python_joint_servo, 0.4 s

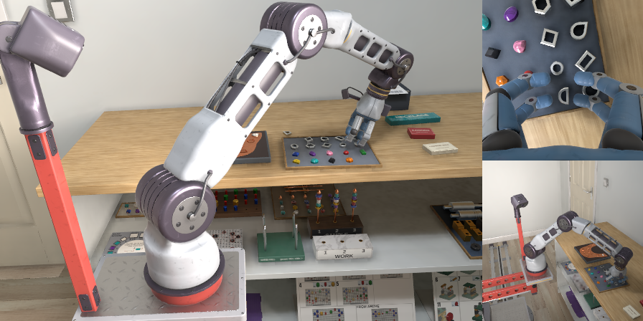R joints 55 42 73 16 79 -45, 729 -462 25, 9 34 -94, 97 -25 0, 30, tips 18 -23 130, 18 23 130, -18 23 131, -18 -23 131. Torso joints 216. Base. Camera -352 -149 518, 89 2 -45, -1 -100 -5
arm.servo_j([0.954, 0.731, 1.281, 0.272, 1.371, -0.785])
arm.gripper.move(0.030)
arm.move_thumb(0.018, -0.023, 0.130)
arm.move_index(0.018, 0.023, 0.130)
arm.move_middle(-0.018, 0.023, 0.131)
arm.move_ring(-0.018, -0.023, 0.131)
torso.move(0.216)
base.move(0.000, 0.000, 0.000)

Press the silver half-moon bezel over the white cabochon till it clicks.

arm.servo_j([0.954, 0.736, 1.284, 0.270, 1.360, -0.787])
arm.gripper.move(0.027)
arm.move_thumb(0.018, -0.020, 0.130)
arm.move_index(0.018, 0.020, 0.130)
arm.move_middle(-0.018, 0.020, 0.131)
arm.move_ring(-0.018, -0.020, 0.131)
